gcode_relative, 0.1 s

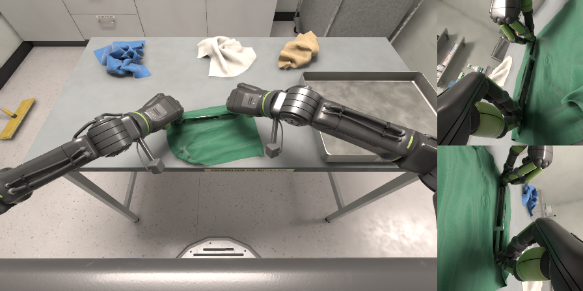R 510 -61 851, 58 -1 -81, 23 96 16, 0, tips 14 42 125, 25 49 125, 7 53 126, -10 43 56, -22 42 51. L 479 123 847, 53 -1 -85, -58 73 -37, 0, tips 14 -38 125, 25 -48 125, 6 -49 126, -11 -43 56, -22 -42 51. Base. Head 0 58. Camera 90 0 1325, 53 0 -85, 0 -100 0

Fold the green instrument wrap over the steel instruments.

T1 G91 G1 X-0.1 Y-1.3 Z0.6
T1 M100 (thumb) -1.4 -16.4 6.0
T1 M100 (index) 2.4 11.0 3.0
T1 M100 (middle) 0.6 11.2 3.2
T1 M100 (ring) 0.1 -0.6 1.6
T1 M100 (little) -0.2 -1.1 1.3
T2 G91 G1 X-0.8 Y1.3 Z0.6
T2 M100 (thumb) -1.5 15.9 5.5
T2 M100 (index) 2.6 -12.0 3.5
T2 M100 (middle) 0.9 -12.7 4.1
T2 M100 (ring) 0.1 1.2 2.6
